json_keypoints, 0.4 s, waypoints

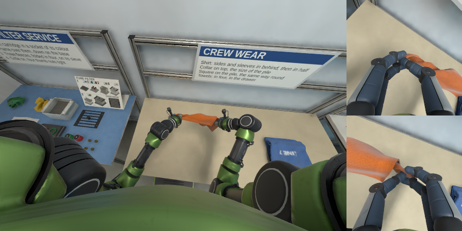R 481 -270 1140, 59 -3 -81, 28 -93 24, 0, tips 0 -4 144, 12 10 146, -12 -2 143. L 483 28 1142, 67 -1 -74, 30 -91 28, 0, tips 0 -4 142, 12 -4 147, -12 4 142. Base. Head 6 60. Camera 98 6 1828, 49 5 -87, 10 -100 0
{"right": {"points": [410.0, -266.1, 1236.9, 477.7, -260.6, 1137.4, 483.4, -279.2, 1142.3], "thumb": [0.0, -4.1, 143.8], "index": [11.5, 9.6, 146.0], "middle": [-11.5, -1.5, 142.8]}, "left": {"points": [402.7, 29.2, 1230.7, 486.3, 19.1, 1144.5, 480.2, 37.3, 1138.8], "thumb": [0.0, -3.7, 142.2], "index": [11.5, -3.8, 146.7], "middle": [-11.5, 4.0, 142.3]}, "base": [0.0, 0.0, 0.000], "head": [0.099, 1.051]}

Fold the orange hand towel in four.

{"right": {"points": [409.9, -266.2, 1237.5, 477.6, -260.8, 1138.0, 483.3, -279.3, 1142.9], "thumb": [0.0, 25.7, 122.9], "index": [11.5, -17.6, 131.5], "middle": [-11.5, -17.6, 132.7]}, "left": {"points": [402.7, 29.3, 1231.2, 486.3, 19.2, 1145.1, 480.2, 37.4, 1139.4], "thumb": [0.0, -29.5, 122.2], "index": [11.5, 24.4, 129.5], "middle": [-11.5, 20.1, 132.2]}, "head": [0.096, 1.051]}
